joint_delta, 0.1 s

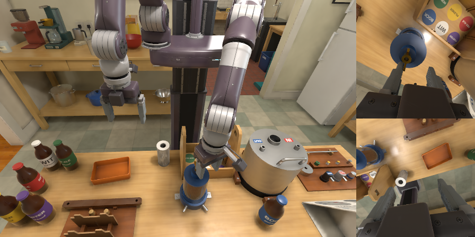R joints 14 30 18 105 0 27 -7, 427 -277 347, 0 0 -100, -12 -99 0, 94. L joints -23 72 12 50 0 46 -133, 545 -18 213, -2 0 -100, -41 91 1, 52. Torso joints 935. Base. Camera 851 -145 695, -76 6 -64, 6 100 2

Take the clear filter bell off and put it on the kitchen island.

R501499500501500499498500 L472513492485498505474500 B500500500
